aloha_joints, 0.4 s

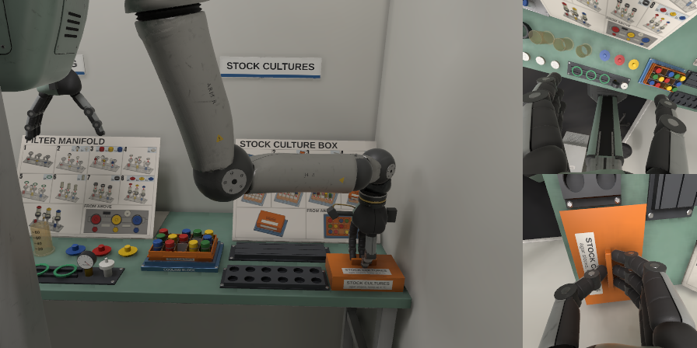R joints 6 10 74 77 -12 -86 -50, 249 -666 57, 7 -2 -100, 98 -21 7, 5, tips 0 -12 146, 23 11 147, 0 11 147, -23 11 147. L joints 100 12 -106 99 -75 7 -94, 485 13 334, 0 0 -100, 0 -100 0, 126, tips 0 76 145, 23 -74 147, 0 -74 147, -23 -74 147. Torso joints 931. Base. Camera -487 -269 529, 93 -18 -32, -19 -98 1
[1.737, 0.216, -1.851, 1.720, -1.306, 0.124, -1.644, 1.00, 0.000, 0.076, 0.145, 0.023, -0.074, 0.147, 0.000, -0.074, 0.147, -0.023, -0.074, 0.147, 0.104, 0.170, 1.290, 1.350, -0.212, -1.503, -0.872, 0.04, 0.000, -0.012, 0.146, 0.023, 0.011, 0.147, 0.000, 0.011, 0.147, -0.023, 0.011, 0.147, 0.931, 0.000, 0.000, 0.000]

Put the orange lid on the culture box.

[1.737, 0.217, -1.851, 1.721, -1.306, 0.124, -1.644, 1.00, 0.000, 0.076, 0.145, 0.023, -0.074, 0.147, 0.000, -0.074, 0.147, -0.023, -0.074, 0.147, 0.112, 0.164, 1.299, 1.399, -0.219, -1.549, -0.873, 0.00, 0.000, 0.003, 0.139, 0.023, 0.003, 0.144, 0.000, 0.005, 0.144, -0.023, 0.003, 0.144, 0.931, 0.000, 0.000, 0.000]
